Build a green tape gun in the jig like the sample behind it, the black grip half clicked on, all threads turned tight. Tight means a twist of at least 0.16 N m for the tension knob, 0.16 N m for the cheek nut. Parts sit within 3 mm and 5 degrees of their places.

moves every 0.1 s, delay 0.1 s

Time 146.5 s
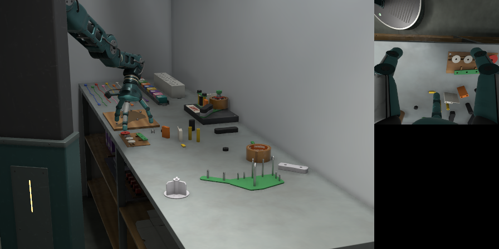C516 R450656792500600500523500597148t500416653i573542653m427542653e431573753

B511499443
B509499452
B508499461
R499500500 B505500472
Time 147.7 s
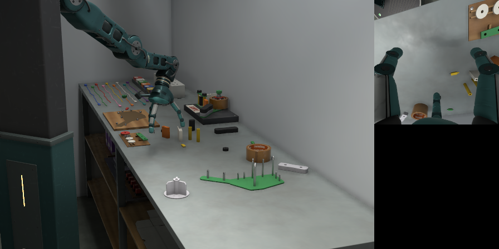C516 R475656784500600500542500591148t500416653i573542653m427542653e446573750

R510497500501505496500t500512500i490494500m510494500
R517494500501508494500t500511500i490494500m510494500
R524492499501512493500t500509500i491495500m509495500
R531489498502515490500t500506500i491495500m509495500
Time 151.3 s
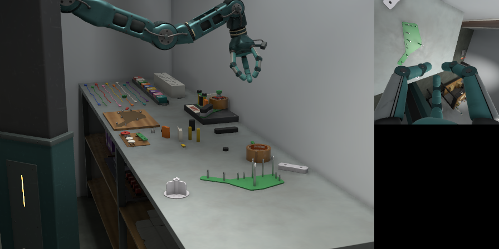C516 R554593715516582446477450417025t500479652i518510652m482510652e482558714

R502484480509522494500
R502484481510522494500
R503484481510522495500
R503484482510521495500
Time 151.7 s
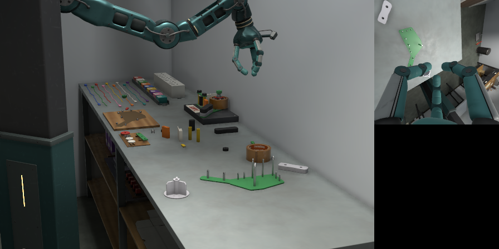C516 R555586707507588454447464423025t500479652i518510652m482510652e484556707

R503483482510521494500
R503484483511521494500
R503483484511521494500
R503482484511521494500
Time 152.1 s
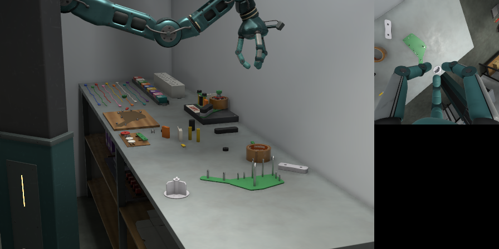C516 R557579700502594467423480439025t500479652i518510652m482510652e485554701

R503482485512520494500
R503484487511517495500
R503488489509514496500
R502494492506510497500
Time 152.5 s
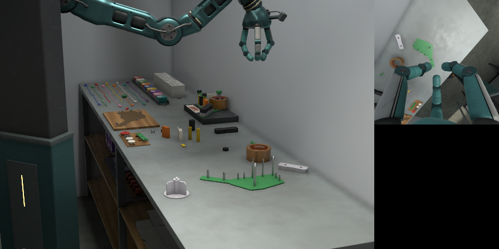C516 R558572694502598482408495460025t500479652i518510652m482510652e487552695

R501499495504507497500
R501503498503504498500
R500504499
hold
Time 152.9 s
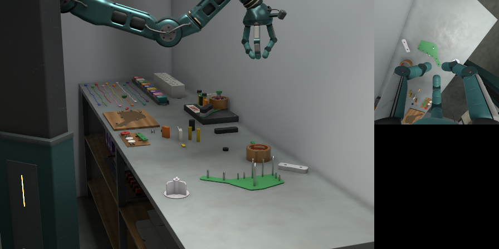C516 R559572693504599489405501469025t500479652i518510652m482510652e486554693

hold
R500500500
hold
hold
R500502500
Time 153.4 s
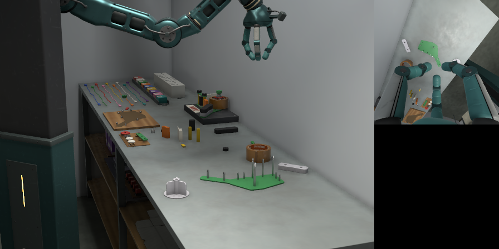C516 R559573693504599488405500469025t500479652i518510652m482510652e486554693

R500505500e500505500
R500510500e500510500
R500513500e501513500
R500516500e500516500
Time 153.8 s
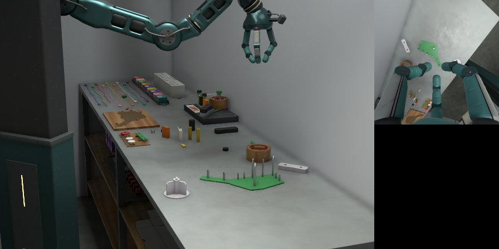C516 R559577693504599488405500468025t500479652i518510652m482510652e486558693

R499520500e500519500
R499523500e499522500
R500524500e499522500
R500521500e500520500
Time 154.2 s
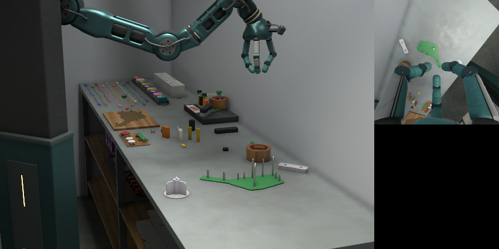C516 R559586692504599488405500468025t500479652i518510652m482510652e485567693

R500519500e500519500
R500519500e500519500
R500518500e500519501
R499519500e500520501
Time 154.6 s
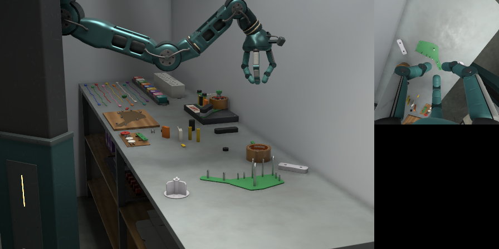C516 R559594692504599488405500468025t500479652i518510652m482510652e485575693

R500519500e500519501
R500519500e500519500
R500519500e501519500
R500521500e500521501
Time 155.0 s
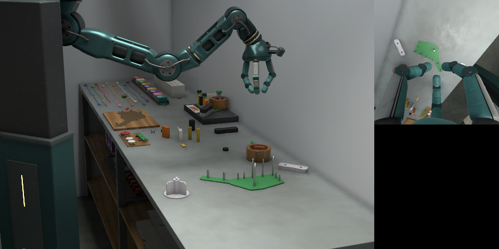C516 R559602692504599488405500468025t500479652i518510652m482510652e486583693

R500521500e500521501
R499520500e500520501
R499518500e500518501
R500516500e501516501
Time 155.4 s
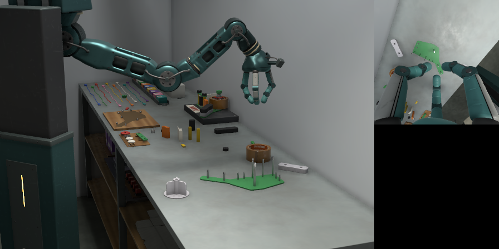C516 R559611692504599488405500468025t500479652i518510652m482510652e485591693

R500517500e501518501
R500521500e500521501
R500522501e500521501
R500521501e500520501
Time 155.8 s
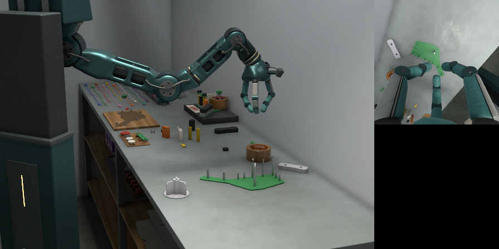C516 R559619693504599488405500468025t500479652i518510652m482510652e485600693

R500518500e501519500
R499519500e501520500
R499520500e500520500
R500520500e500519500
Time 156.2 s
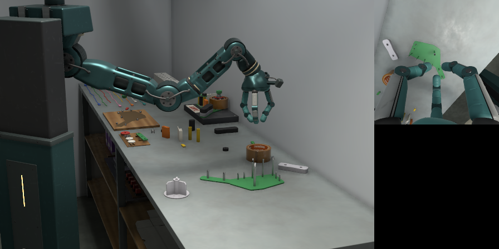C516 R559627693504599488405500468025t500479652i518510652m482510652e485608693

R500519500e500519500
R500518500e501519500
R500521500e500521500
R500520500e500520500
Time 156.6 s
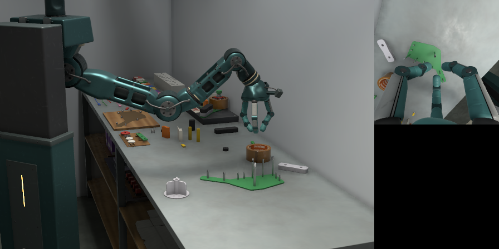C516 R559636693504599488405500468025t500479652i518510652m482510652e486616693

R500520500e500520500
R500520500e500520500
R499520500e500520500
R500519500e500519500
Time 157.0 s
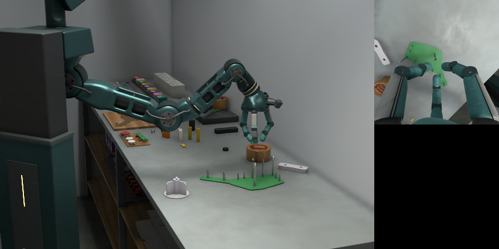C516 R559644693504599488405500468025t500479652i518510652m482510652e485625693

R500519500e501519500
R500520500e500520500
R499519500e500519500
R500517500e500518500
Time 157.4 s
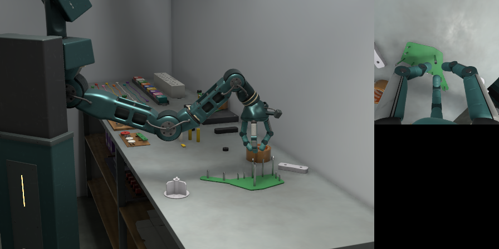C516 R559652693504599488405500468025t500479652i518510652m482510652e485633693

R500515500e501517500
R500512500e502514500
R500508500e501509500
hold
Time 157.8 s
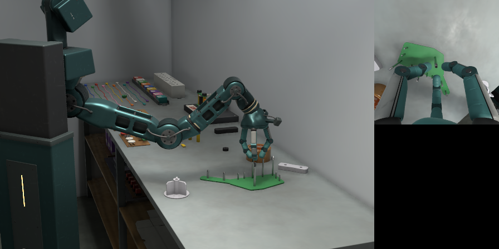C516 R559657693504599488405500468025t500479652i518510652m482510652e486639693

hold
R499507500
R500515500
R500521501
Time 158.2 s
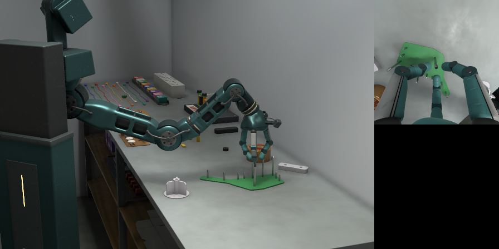C516 R559660693504599488405500468025t500479652i518510652m482510652e485641693

R500523501
R500521500
R500517500
R500511500
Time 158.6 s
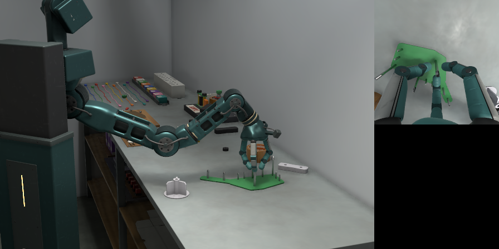C516 R559669693504599488405500468025t500479652i518510652m482510652e483646693

R500507500
R500503500
hold
hold
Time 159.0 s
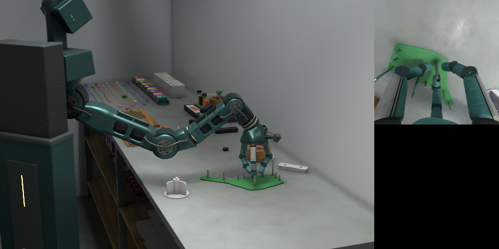C516 R559671693504599488405500468025t500479652i518510652m482510652e483647693

Rt500503500i498499500m502499500
Rt500505500i496498500m504498500
Rt500505500
Rt500505500i496498500m504498500
Rt500505500i496498500m504498500
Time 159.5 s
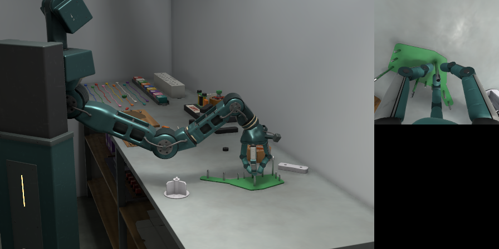C516 R559671693504599488405500468016t500485652i515508652m486508652e483647693

Rt500505500i496498500m504498500
Rt500505500i496498500m504498500
Rt500505500i496498500m504498500
Rt500505500i496498500m504497500
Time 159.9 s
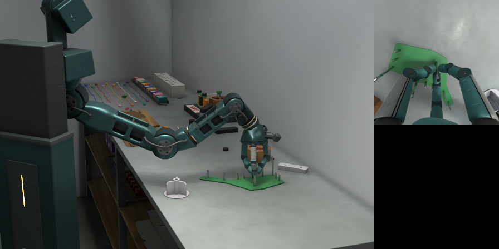C516 R559670693504599488405500468006t500490653i511506653m490506653e483647693

Rt500505497i493496496m507496496
Rt500515490i480488485m520488485
Rt500525482i469482473m531482473
Rt500527481i467481470m533481470
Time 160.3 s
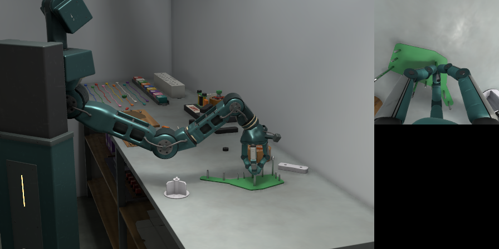C516 R559671693504599488405500468001t500493651i509505652m492504651e483647693

hold
Rt500525482m532482471
hold
R500500500
hold
R500497500502500501500
R500494499505500502500
R500491499507500502500
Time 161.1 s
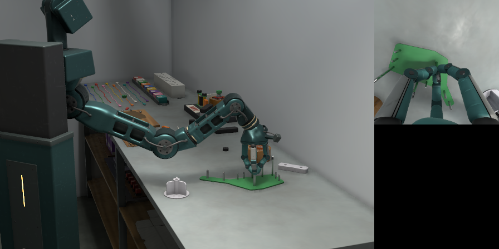C516 R559670693503599490405500469001t500493651i509505652m492505651e483645692

R500491499507500502500
R500491499506500502500
R500491499504500501500
R500493500
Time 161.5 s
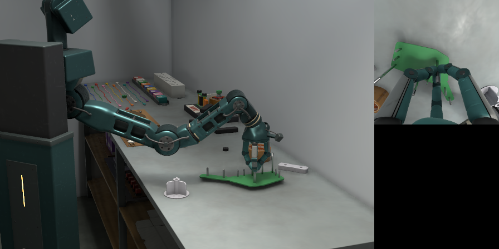C516 R559667692500600499405500469001t500493651i509505652m492505651e485642689

R500495501501500500500
R500497500
R500498500
hold
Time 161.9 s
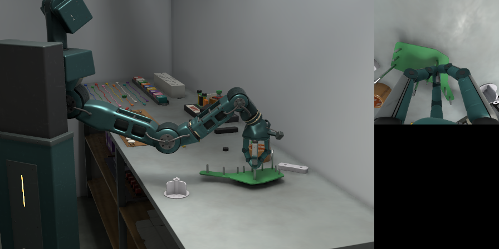C516 R559665693500600500405500469001t500493651i509505652m492505651e485641689

hold
hold
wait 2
R499496503500497500500t500524483m533483471
R499491507500494500500m533483471
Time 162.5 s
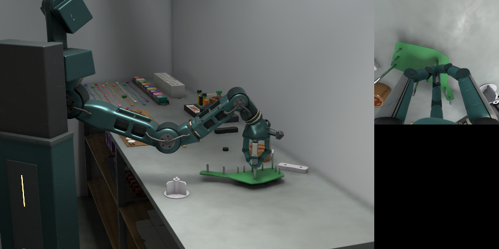C516 R559665693500600500406500467001t500493651i509505652m492505651e485640689

R498485512500490500500m533483471
R498481515500486500500m533483471
R497477517501484500500i467482470m533483471
R497477517501483501500i467482470m533483471
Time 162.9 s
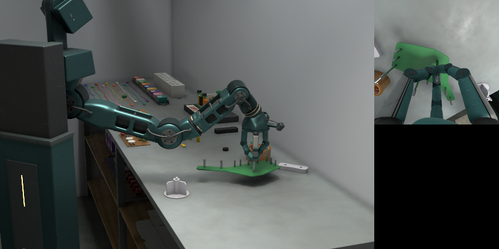C516 R558657699500600500413500451001t500493651i509505651m492505651e487635691

R497481516500485500500m533483471
R498486513500488500500m533483471
R498496509501492500500i467482471m533483471
R499502504501496500500i467482471m533483471
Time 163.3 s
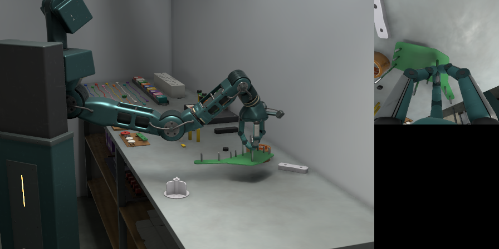C516 R557652704500600500423500436001t500493651i509505651m492505652e489630693

R500505501i467482471m533483471
Ri467482471m533483471
Ri467482471m533483471
R499499500t500524484i467482471m533483471
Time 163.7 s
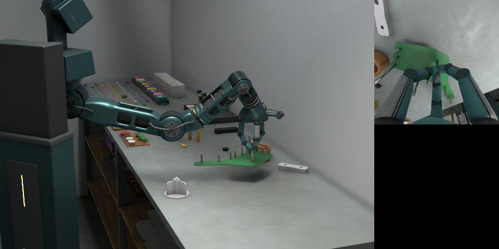C516 R557653705500600500424500435001t500493651i509505651m492505652e488631693

Ri467482471m533483471
Ri467482470m533483470
Ri467482470m533483470 B499500506
Ri467482470m533483470 B496500516
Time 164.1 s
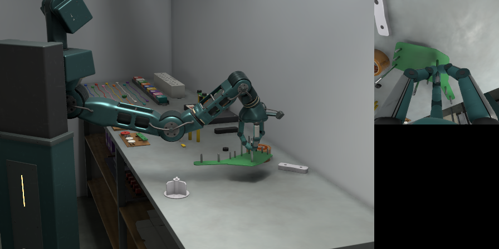C516 R557653705500600500424500435001t500493651i509505651m492505651e488631693

Ri467482470m533483470 B493500530
R499498501i467482470m533483470 B491500542
R499498502500499500500i467482470m533483470 B489499553
R499499502i467482470m533483470 B487499561
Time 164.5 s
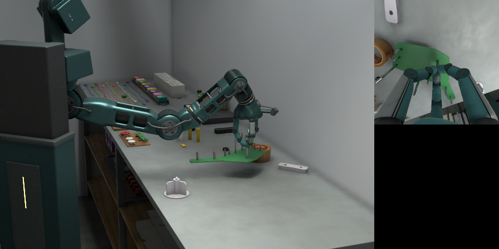C516 R551653720500600500432500426001t500493651i509505651m492505651e484631700

Ri467482470m534483470 B485499568
Ri467482470m534483470 B484499573
R499499500i467482470m534483470 B483499578
Ri467482470m534484470 B483499581
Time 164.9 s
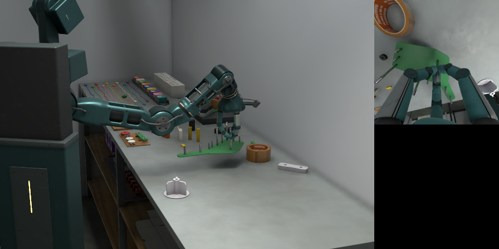C516 R536653745500600500449500414001t500493651i509505651m492505652e475631711

Ri467482470m534484470 B483498582
Ri467482470m534484470 B483498580
Ri467483471m534484470 B483499576
Ri467483471m534484470 B485499569
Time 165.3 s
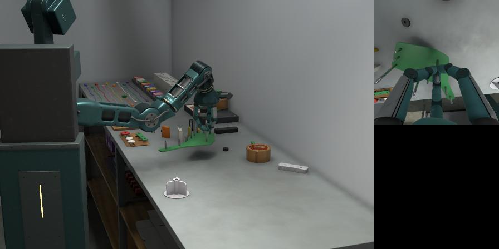C516 R513653769500600500471500404001t500493651i509505651m492505651e462631722

Ri467483471m534484470 B487499564
Ri467483471m534484470 B488499556
R501500500i467483471m534484470 B490499545
Ri467483471m534484470 B493499533
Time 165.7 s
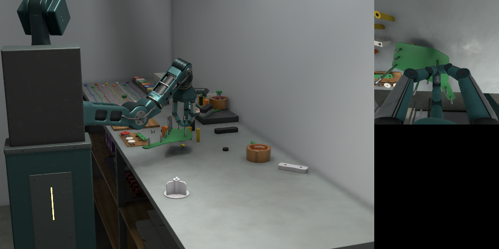C516 R494653782500600500487500401001t500493651i509505651m492505651e451631727

Ri467483471m534484470 B496499521
Ri467483471m534484470 B498499509
R501500500i467483471m534484470
R501499499i467483471m534484470
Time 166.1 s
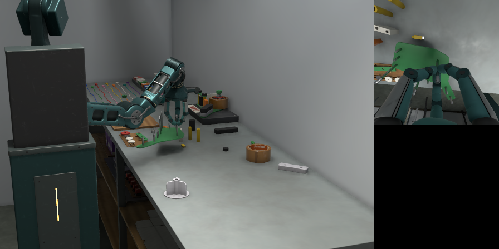C516 R490653784500600500491500400001t500493651i509505651m492505651e449631728

Ri467483471m534484470
Ri466483471m534484470
Ri466483471m534484470
Ri466483471m534484470
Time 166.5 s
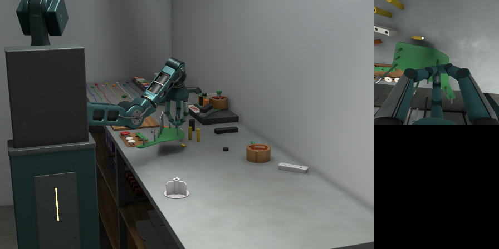C516 R490653784500600500491500400001t500493651i509505651m492505652e449631728

Ri466483471m534484470
Ri466483471m534484470
Ri466483471m534484470
Ri466483471m534484470
Ri466483471m534484470 B501500500
Rt500523484i466483471m534484470 B506500500
Ri466483471m534484470 B515500500
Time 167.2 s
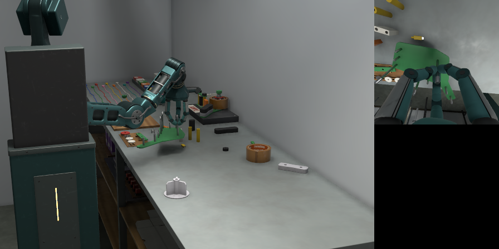C516 R491653784500600500491500400001t500493651i509505651m492505651e449631728

Ri466483471m534484470 B524500501
Ri466483471m534484470 B532500503
Ri466483471m534484470 B539500504
Ri466483470m534484469 B545501503
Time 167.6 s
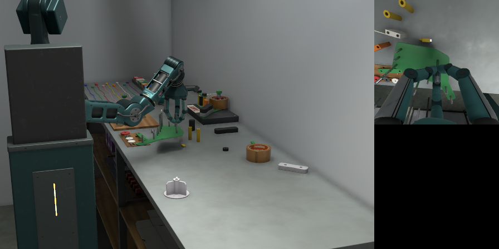C516 R488653795500600500490500401001t500493651i509505651m492505651e446631740

Ri466483470m534484469 B551501502
Ri466483470m534484469 B557501501
Ri466483470m534484469 B563501499
Ri466483470m534484469 B567501499
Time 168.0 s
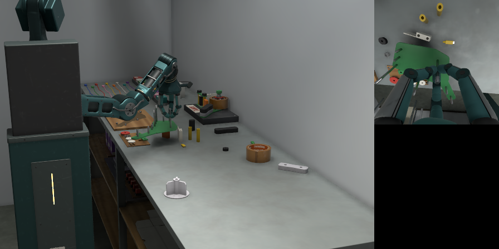C516 R480653818500600500490500401001t500493651i509505651m492505651e438631762

Ri466483470m534484469 B570500498
Ri466483470m534484469 B573500497
Ri466483470m534484469 B574500497
Ri466483470m534484469 B574500498
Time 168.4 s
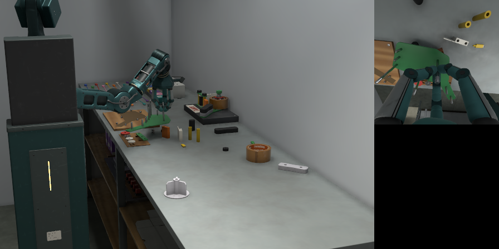C516 R471653846500600500489500401001t500493651i509505651m492505651e429631790

Ri466483470m535484469 B573500497
Ri466483470m535484469 B571500497
Ri466483470m535484469 B569500497
Ri466483470m535484469 B565500497
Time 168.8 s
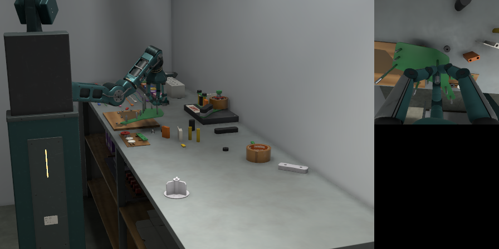C516 R463653874500600500489500401001t500493651i509505651m492505651e420631819

Ri466483470m535484469 B561500498
Ri466483470m535484469 B556500498
Ri466483470m535484469 B550500498
Ri466483470m535484469 B543500498
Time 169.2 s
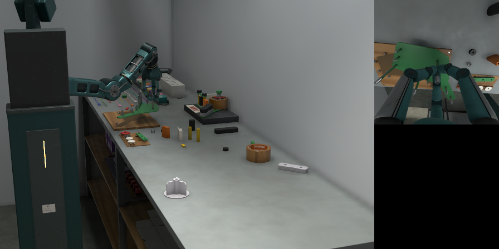C516 R456653897500600500488500401001t500493651i509505651m492505651e414631841

Ri466483470m535484469 B536500499
Ri466483470m535484469 B529500499
Ri466483470m535484469 B521500499
Ri466483470m535484469 B512500499
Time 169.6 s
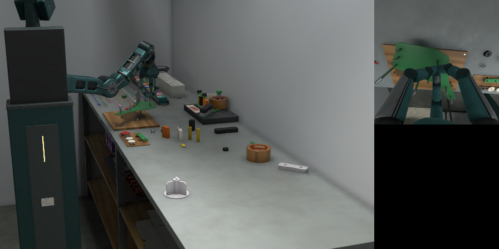C516 R453653909500600500488500401001t500493651i509505651m492505651e410631853

Ri466483470m535484469
Ri466483470m535484469
Ri466483471m535484469
Rt501523485i466483471m535484469
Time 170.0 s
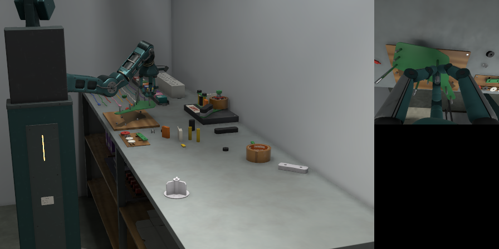C516 R453653909500600500488500401001t500493651i509505651m492505651e410631854

Ri466483470m535484469
Ri466483470m535484469
Ri466483471m535484469
Ri466483471m535484469
